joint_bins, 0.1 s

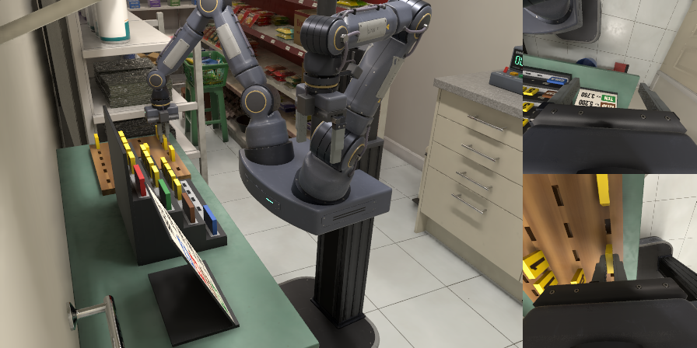R joints 44 17 -2 110 -22 40 -114, 306 -478 59, 0 0 -100, -99 10 0, 11. L joints 22 -22 5 105 -17 91 -18, 240 360 331, 0 0 -100, 0 100 0, 110. Torso joints 510. Base. Camera 788 1098 724, -44 -78 -45, -87 49 0

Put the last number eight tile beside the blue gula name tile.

128 123 129 127 130 133 126 0 128 128 128 128 128 128 128 255 128 128 128 128
